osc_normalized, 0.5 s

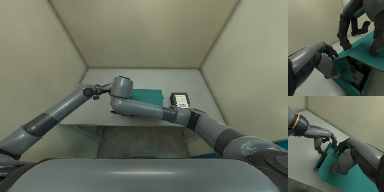R 452 118 213, -5 14 -99, 100 -6 -6, 49, tips 17 14 123, 27 79 124, 6 80 124, -13 40 67. L 514 155 153, -3 -54 -84, -81 50 -29, 50, tips 17 -13 124, 27 -80 125, 6 -80 124, -13 -40 67. Base. Head 0 54. Camera 123 0 678, 58 0 -81, 0 -100 0

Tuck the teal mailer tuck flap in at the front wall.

[-0.027, 0.001, -0.066, -0.001, -0.064, -0.001, -0.04, 0.000, 0.000, 0.000, 0.000, 0.000, 0.000, 0.000, 0.000, 0.000, 0.000, 0.000, 0.000, 0.000, 0.000, 0.000, 0.000, 0.000, 0.000, 0.00, 0.000, 0.000, 0.000, 0.000, 0.000, 0.000, 0.000, 0.000, 0.000, 0.000, 0.000, 0.000, 0.000, 0.000, 0.000, 0.000, 0.000]
